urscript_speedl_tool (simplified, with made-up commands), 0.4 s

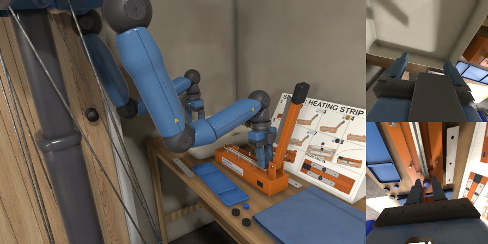R 258 473 824, 8 99 -15, 88 0 48, 28. L 25 434 1171, 0 100 0, 53 0 -85, 94. Base. Camera 1347, -3 34 94, 100 8 0

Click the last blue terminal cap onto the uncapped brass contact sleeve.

right: speedl(in_tool([-0.002, -0.002, -0.024, 0.00, 0.00, 0.00]), a=5)
right: rq_move(179)
left: speedl(in_tool([0.000, 0.000, 0.000, 0.00, 0.00, 0.00]), a=5)
left: rq_move(0)
set_base([0.000, 0.000, 0.000])
